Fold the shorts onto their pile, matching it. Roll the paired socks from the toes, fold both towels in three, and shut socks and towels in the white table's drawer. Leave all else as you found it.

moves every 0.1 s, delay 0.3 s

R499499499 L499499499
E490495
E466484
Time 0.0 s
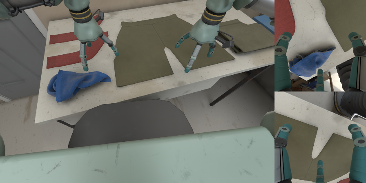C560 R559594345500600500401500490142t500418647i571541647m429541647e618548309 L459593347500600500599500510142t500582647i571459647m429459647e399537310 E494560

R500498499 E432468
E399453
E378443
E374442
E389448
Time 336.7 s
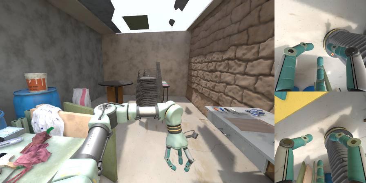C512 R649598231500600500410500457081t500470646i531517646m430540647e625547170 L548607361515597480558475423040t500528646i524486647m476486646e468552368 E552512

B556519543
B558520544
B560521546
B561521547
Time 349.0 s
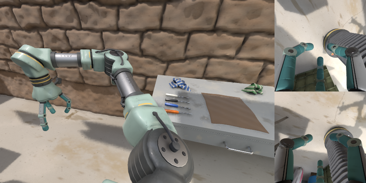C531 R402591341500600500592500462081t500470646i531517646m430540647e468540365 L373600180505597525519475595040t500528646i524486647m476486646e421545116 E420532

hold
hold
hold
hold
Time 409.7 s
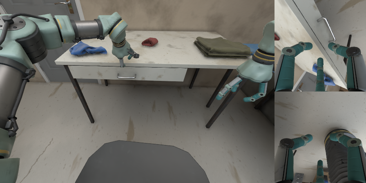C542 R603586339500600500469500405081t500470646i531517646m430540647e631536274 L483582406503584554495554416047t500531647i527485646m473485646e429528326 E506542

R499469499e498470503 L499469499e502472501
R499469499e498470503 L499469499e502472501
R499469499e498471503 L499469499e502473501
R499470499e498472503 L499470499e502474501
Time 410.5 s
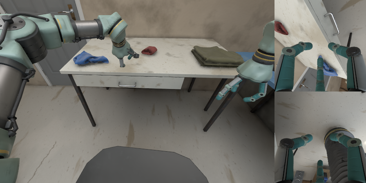C542 R603586339500600500469500405081t500470646i531517646m430540647e631536274 L483582406503584554495554416047t500531647i527485646m473485646e429528326 E506542

R499480499e499479503 L499480498e502480502
R499487499 Le502488502
L499494499
hold
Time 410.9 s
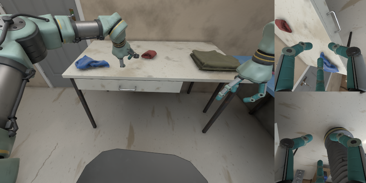C542 R603587339500600500469500405081t500470646i531517646m430540647e631536274 L483583406503584554495554416047t500531647i527485646m473485646e429528326 E506542

hold
hold
hold
B504504500
B511512501
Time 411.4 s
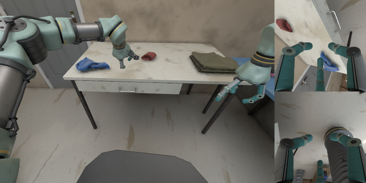C542 R603588339500600500469500405081t500470646i531517646m430540647e631537274 L483584406503584554495554416047t500531647i527485646m473485646e429529326 E506542

B520522503
B529531504
B536539505
B541545505
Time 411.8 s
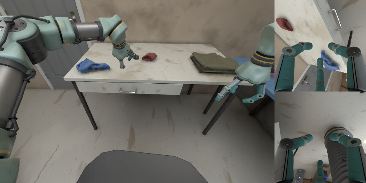C541 R602588339500600500469500405081t500470646i531518646m430540647e630537277 L482583407503584554495555416047t500531647i527485646m473485646e427529328 E506542

B544548506
B545549506
B543547506
B540544505
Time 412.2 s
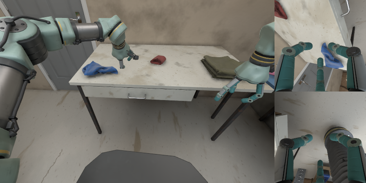C542 R603588339500600500469500405081t500470646i531518646m430540647e633537272 L483584406503584554495554416047t500531647i527485646m473485646e431529324 E506542

B535538504
B528530503
B519520503
B510510502
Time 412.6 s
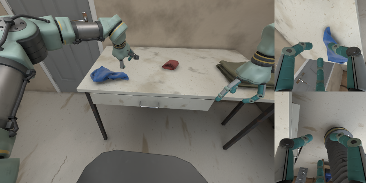C542 R603588338500600500469500405081t500470646i531518646m430540647e632537273 L483584405504584554495554416047t500531647i527485646m473485646e429528325 E506542

hold
hold
hold
hold
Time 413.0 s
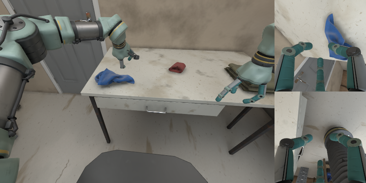C542 R604587338501600500469500405081t500470646i531518646m430540647e633536272 L484584405504584554495554416047t500531647i527485646m473485646e430528325 E506542

hold
hold
hold
hold
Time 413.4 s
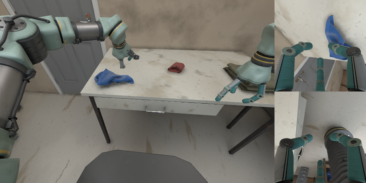C542 R603588339500600500469500405081t500470646i531518646m430540647e631537274 L483584406503584554495554416047t500531647i527485646m473485646e429529326 E506542

B501500500
L499499499 B508500500
B519501500
B531501500
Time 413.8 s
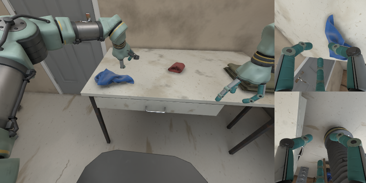C542 R603588339500600500469500405081t500470646i531518646m430540647e631537274 L483583406503584554495554416047t500531647i527485646m473485646e429528326 E506542

B540501500
B545501500
L499499499 B547502500
B545502500
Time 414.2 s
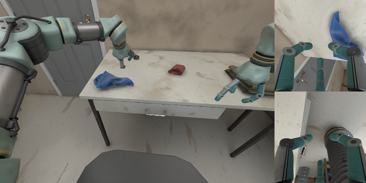C542 R603588340500600500469500405081t500470646i531518646m430540647e631537276 L483584407503584554495554416047t500531647i527485646m473485646e430529328 E506542

B539501500
R498497497 B530501500
B519501500
hold
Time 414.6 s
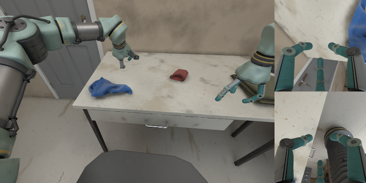C542 R603588338500600500469500405081t500470646i531517646m430540647e632537273 L483584405503584554495554416047t500531647i527485646m473485646e429528325 E506542

hold
hold
hold
hold
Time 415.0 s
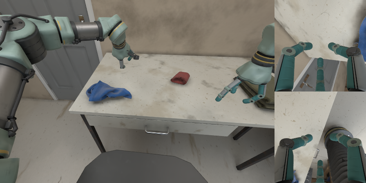C542 R603587338500600500469500405081t500470646i531518646m430540647e632536273 L483584405503584554495554416047t500531647i527485646m473485646e428528325 E506542

hold
hold
hold
hold
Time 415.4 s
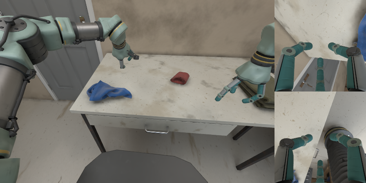C542 R603588339500600500469500405081t500470646i531518646m430540647e631537274 L483584406503584554495554416047t500531647i527485646m473485646e429529326 E506542

hold
hold
L499499497499496499500t500501500i501499500m499499500
L499499494498493498500t500510500i509495500m492495500
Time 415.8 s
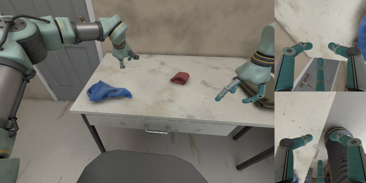C542 R603587339500600500469500405081t500470646i531518646m430540647e631537274 L483583406503584554495554416047t500531647i527485646m473485646e429529326 E506542

L499499491497489497500t500518500i516491500m484491500
L499499489496486496500t500524500i521488500m479488500
L498500488495484495500t500518500i517490500m483490500
L498501488494483495500
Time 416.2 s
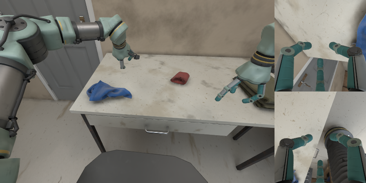C542 R603588339500600500469500405081t500470646i531518646m430540647e631537274 L483584405502585553500553415064t500541647i534481647m466480647e429528326 E506542

L498502487494482495500
L498502486493480495500
L498502485493479494500
L498502485493478494500
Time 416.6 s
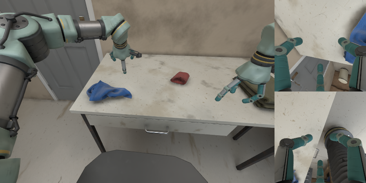C542 R603588339500600500469500405081t500470646i531518646m430540647e631537274 L483584402498587549516548414100t500558647i550471647m450471647e431527326 E506542

L498503485493478494500
L498503484493477494500
L498504484493477494500
L498504484493477493500
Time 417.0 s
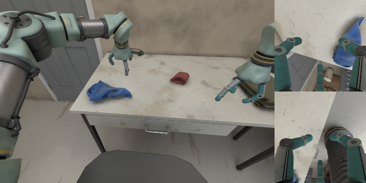C542 R603588339500600500469500405081t500470646i531518646m430540647e631537274 L482585397493591541537540416101t500558647i551471647m449471647e433526326 E506542

L498505484492477493500
L497505484492476493500
L497505484492476494500
L498506483493477494500
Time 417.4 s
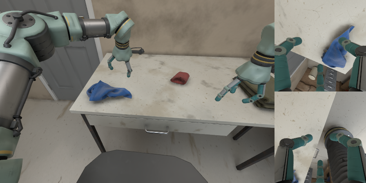C542 R603588339500600500469500405081t500470646i531518646m430540647e631537274 L482587392490595530562530427101t500558647i551471647m449471647e435527327 E506542

L498506484493477494500
L497506484493478494500
L497506485493478494500
L497507486493479494500
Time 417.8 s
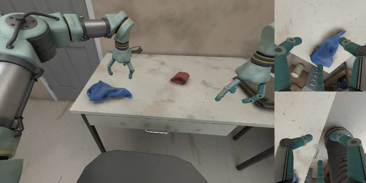C542 R603588339500600500469500405081t500470646i531518646m430540647e631537274 L481589387490597520580520443101t500558647i551471647m449471647e435528327 E506542

L497507486494480494500
L497508487494482494500
L498507487494483495500
L498507489495484495500
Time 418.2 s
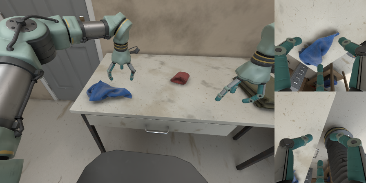C542 R603588339500600500469500405081t500470646i531518646m430540647e631537274 L481592383493599511592511462101t500558647i551471647m449471647e433530328 E506542

L498508490495486496500
L498508491496488496500
L498509492497490497500
L498508493497491498500
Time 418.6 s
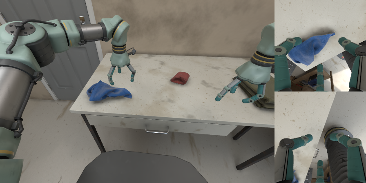C542 R603588339500600500469500405081t500470646i531518646m430540647e631537274 L481594379497600504598504478101t500558647i551471647m449471647e431532328 E506542

L498508494498493498500
L499508496
L499510497
L499511498
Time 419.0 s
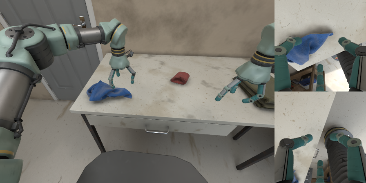C542 R603588339500600500469500405081t500470646i531518646m430540647e631537274 L480597377499600500599501488101t500558647i551471647m449471647e429534328 E506542

L498513498
L499514499
L499516499
L499518499
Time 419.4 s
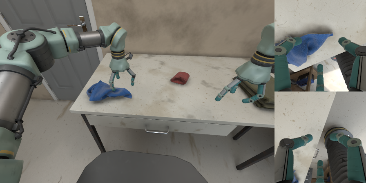C542 R603588339500600500469500405081t500470646i531518646m430540647e631537274 L480600377500600500600500490101t500558647i551471647m449471647e429536328 E506542

L499519499
L499519499
L499519499
L499518498
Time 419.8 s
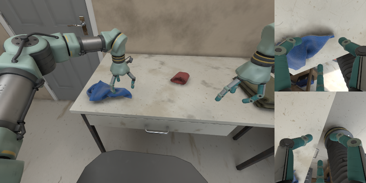C542 R603588339500600500469500405081t500470646i531518646m430540647e631537274 L480606377500600500600500490101t500558647i551471647m449471647e428540329 E506542

L498517499
L499515499
L499512499
L499509499
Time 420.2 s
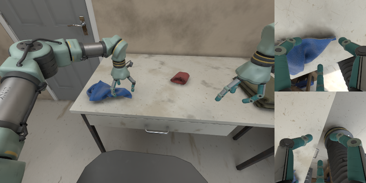C542 R603588339500600500469500405081t500470646i531518646m430540647e631537274 L480613377500600500600500490101t500558647i551471647m449471647e428544330 E506542

hold
hold
hold
hold
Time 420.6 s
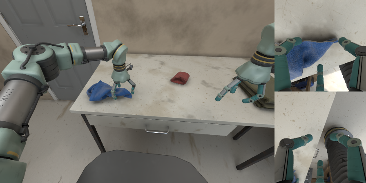C542 R603588339500600500469500405081t500470646i531518646m430540647e631537274 L480616377500600500600500490101t500558647i551471647m449471647e428546330 E506542

Li491505500m508505500
Li485508501m515509501
L499499499i486508501
Li487507500m513507500
Li487507499m513507499
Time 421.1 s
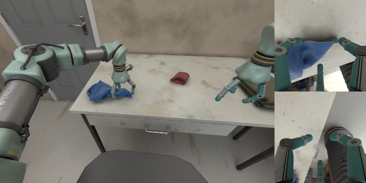C542 R603588339500600500469500405081t500470646i531518646m430540647e631537274 L480616377500600500600500490091t500558647i544475647m456475647e428546330 E506542

Li487507499m512507499
Li491506499m509506499
hold
hold
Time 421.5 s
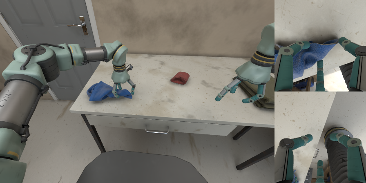C542 R603588339500600500469500405081t500470646i531518646m430540647e631537274 L480616377500600500600500490067t500559647i528483647m472483647e428546330 E506542

hold
Li510494500m490494500
Li515491502m485491502
Li515491502m485491502
Li515491500m485491500
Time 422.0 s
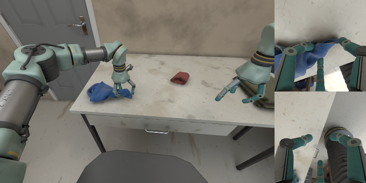C542 R603588339500600500469500405081t500470646i531518646m430540647e631537274 L480617377500600500600500490062t500559647i525486647m475486646e428546330 E506542

Li513492499m487492499
Li510494498m490494498
hold
hold
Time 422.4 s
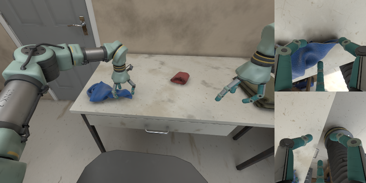C542 R603588339500600500469500405081t500470646i531518646m430540647e631537274 L480616377500600500600500490088t500559647i542476648m458476648e428546330 E506542

Lm499499500
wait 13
L499493498500499500500t500491499i492504500m507504500
L499486498500498500500t500487499i489506500m510506500
L499477499500497500500t500489500i489506500m510506500
L499472499t500494500i490506500m510506500
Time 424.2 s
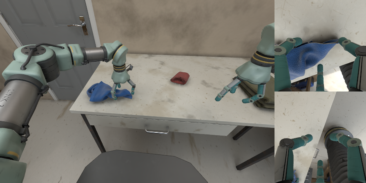C542 R603588339500600500469500405081t500470646i531518646m430540647e631537274 L480616377500600500600500490100t500558647i550471646m450471647e428546330 E506542

L499470499500497500500t500489500i490506500m510506500
L499470499t500497500i496502500m504502500
L495473501t500487497i485509496m515509496
L490475503t500495500i498502500m504502500
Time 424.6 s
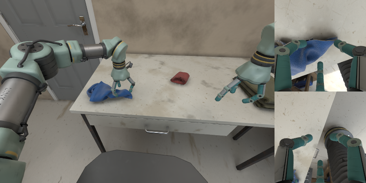C542 R603588339500600500469500405081t500470646i531518646m430540647e631537274 L480610377500600500600500493072t500545647i537479646m462478647e428542329 E506542

L482477507t500490498i489506497m511506497
L474478510t500501502i504498502m497498502
L466479514t500502501
L461479516
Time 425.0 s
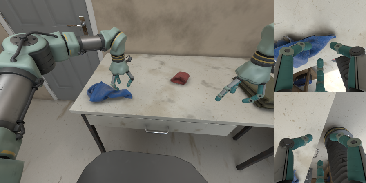C542 R603588339500600500469500405081t500470646i531518646m430540647e631537274 L479602377500600500600500494050t500534646i527484645m472484645e427537328 E506542

L457481518
L455482519i501499500
L456484518m499500500
L458486517
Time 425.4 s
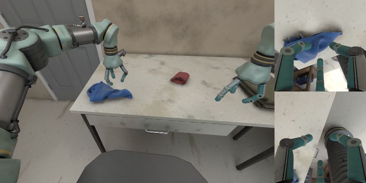C542 R603588339500600500469500405081t500470646i531518646m430540647e631537274 L469596382500600500600500494054t500535647i530483647m470483647e424534327 E506542

L464489514
L471491512
L481494507
hold
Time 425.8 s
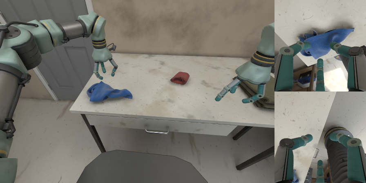C542 R603588339500600500469500405081t500470646i531518646m430540647e632537274 L456592388500600500600500494055t500535647i531482647m469482647e422532326 E506542

hold
hold
hold
hold
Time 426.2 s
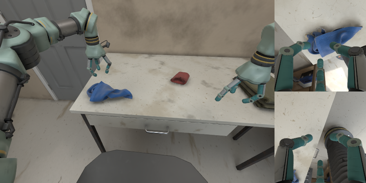C542 R603588339500600500469500405081t500470646i531518646m430540647e632537274 L450590391500600500600500494055t500535647i531482647m469482647e422532326 E506542

hold
L500499497 B502501500
L501499495 B503502500
L502499494 B505503500
L503500492 B506503501
L504499490 B507504501
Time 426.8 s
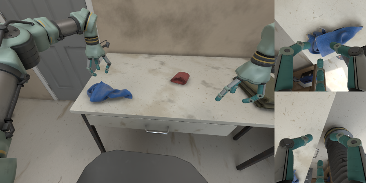C542 R603587339500600500469500405081t500470646i531518646m430540647e631537274 L450590391500600500600500494055t500535647i531482647m469482647e422532326 E506542

L505499488 B508505501
L506498486 B509505500
L506499485 B510506500
L507500484 B511506501
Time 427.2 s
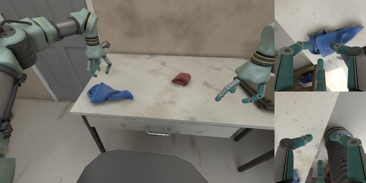C542 R603588339500600500469500405081t500470646i531518646m430540647e631537274 L452590388500600500600500494055t500535647i531482647m469482647e420532325 E506542

L508499482 B513507501
L508499482 B513507501
L509499481 B514508501
L509499479500501499500e491504498 B514508501
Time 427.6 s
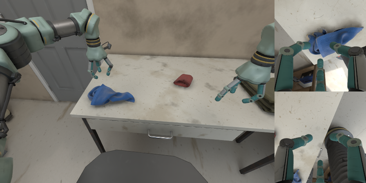C542 R603587339500600500469500405081t500470646i531518646m430540647e632537275 L454590384500600500600500494055t500535647i531482647m469483647e417531324 E506542

L510498478 B515508501
L509499478 B515508501
L510499479 B515509501
L510499478 B515509501
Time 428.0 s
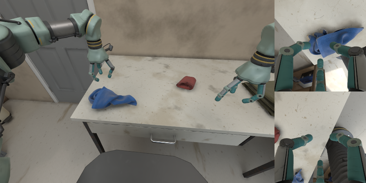C542 R603588339500600500469500405081t500470646i531518646m430540647e632537274 L457590378500600500600500494055t500535647i531482647m469483647e413531322 E506542

L510499478 B515509501
L510498478 B516509501
L511499478 B515509501
L510499479 B515508501
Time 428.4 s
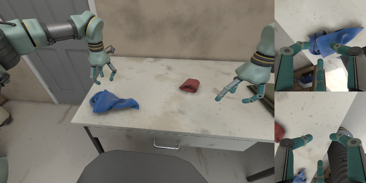C542 R603588339500600500469500405081t500470646i531518646m430540647e632537274 L460590372500600500600500494055t500535647i531482647m469483647e410531321 E506542

L510499479 B514508501
L509498479 B514508501
L509499480 B513507501
L507499481 B512506501
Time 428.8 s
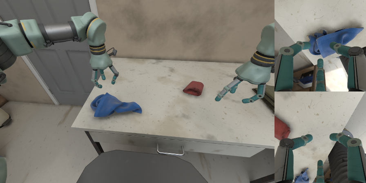C542 R603588339500600500469500405081t500470646i531518646m430540647e632537274 L464590365500600500600500493055t500535647i531482647m469483647e409530320 E506542

L508499483500501500500 B511506501
L508498484 B511506501
L507499485 B510506500
L505499487 B508505500
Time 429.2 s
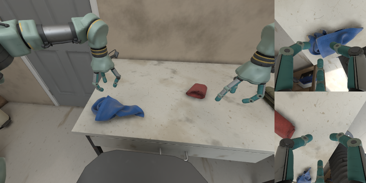C542 R603588339500600500469500405081t500470646i531518646m430540647e632537274 L466590360500600500600500493055t500535647i531482647m469483647e408530319 E506542

L504499488 B507504500
L504498490 B506503501
L504499492 B505503501
L503499494
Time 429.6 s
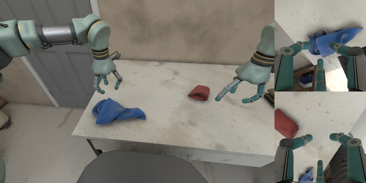C542 R603588339500600500469500405081t500470646i531518646m430540647e632537274 L468590356500600500600500493055t500535647i531482647m469483647e408530319 E506542

B502501500
L500499496
hold
hold
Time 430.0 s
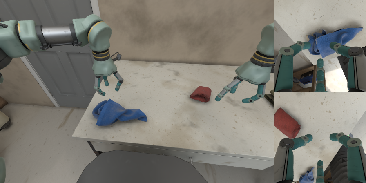C542 R603588339500600500469500405081t500470646i531518646m430540647e632537274 L470590354500600500600500493055t500535647i531482647m469483647e408530319 E506542

hold
L498501501496500498500
L496504504491500495500
L494508507485500492500
L493511509481500490500
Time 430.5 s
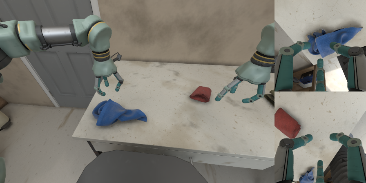C542 R603588339500600500469500405081t500470646i531518646m430540647e632537275 L469590354501600500600499493055t500535647i531482647m469483647e407530319 E506542

L492514509479500489500
L492516509478500489500
L492517508478500489500
L493517508480500490500
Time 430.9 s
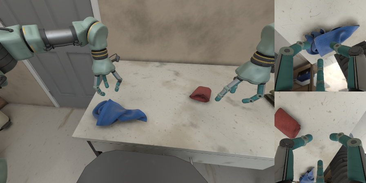C542 R603588339500600500469500405081t500470646i531518646m430540647e632537275 L468593356508599485599491493055t500535647i531482647m469482647e408533320 E506542

L495517506484501492500
L496516504489501494500
L498515500493500496500
L500515497
